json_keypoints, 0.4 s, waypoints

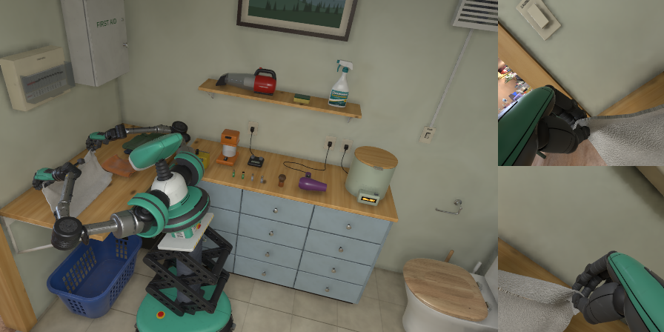R 637 -171 1043, 42 4 -91, 90 9 42, 0, tips 16 44 122, 22 59 125, 4 57 125, -12 53 121, -28 55 109. L 612 191 1039, 42 2 -91, -91 -5 -42, 0, tips 16 -46 123, 22 -58 126, 4 -53 124, -13 -50 122, -27 -52 109. Base. Camera -555 1167 2011, 18 -83 -52, -96 -28 10
{"right": {"points": [586.7, -176.0, 1152.0, 627.5, -171.6, 1038.8, 645.6, -169.9, 1047.2], "thumb": [16.0, 43.8, 121.7], "index": [21.8, 59.3, 125.3], "middle": [3.8, 57.2, 124.7], "ring": [-12.4, 53.2, 121.3], "little": [-27.5, 54.9, 109.4]}, "left": {"points": [561.3, 188.2, 1147.8, 602.7, 190.2, 1034.7, 620.8, 191.2, 1043.2], "thumb": [16.4, -45.8, 122.9], "index": [22.1, -58.0, 126.2], "middle": [3.8, -52.9, 124.5], "ring": [-12.7, -49.7, 121.9], "little": [-27.4, -51.7, 109.5]}, "base": [0.0, 0.0, 0.000]}

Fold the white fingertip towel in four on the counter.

{"right": {"points": [620.9, -174.1, 1111.1, 662.3, -169.5, 998.1, 680.4, -167.8, 1006.5], "thumb": [17.5, 59.1, 114.9], "index": [20.5, 45.9, 120.1], "middle": [4.0, 52.7, 122.2], "little": [-27.5, 55.5, 109.4]}, "left": {"points": [596.0, 189.9, 1107.1, 637.9, 191.9, 994.2, 656.0, 192.9, 1002.7], "thumb": [18.0, -65.6, 113.4], "index": [19.9, -42.6, 119.6], "middle": [4.9, -47.9, 122.0]}, "base": [0.0, 0.1, 0.000]}
